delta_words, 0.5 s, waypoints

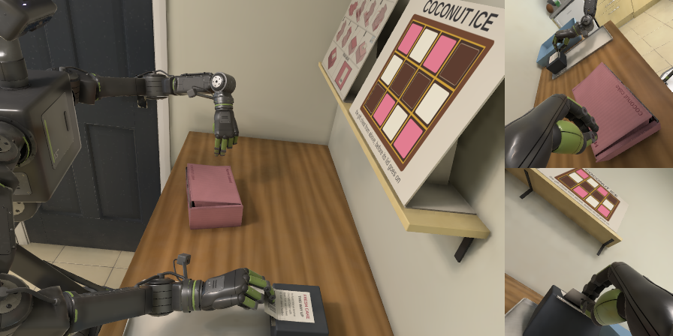R 92 608 485, 87 49 2, 49 -87 0, 0, tips 15 42 123, 23 54 125, 6 54 125, -10 40 61, -21 39 55. L -56 551 1010, -1 100 9, -20 -9 97, 0, tips 16 -43 124, 24 -53 125, 6 -51 126, -10 -41 61, -22 -40 55. Base. Camera 706, 5 51 86, 100 -10 0

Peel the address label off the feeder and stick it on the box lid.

R right 8 up 64 away 3 tipaway 0t500505499i500496499m500497498r500501496l499501497 L right 0t500495498i500501499m500503499r500500500l500500500 B500500500
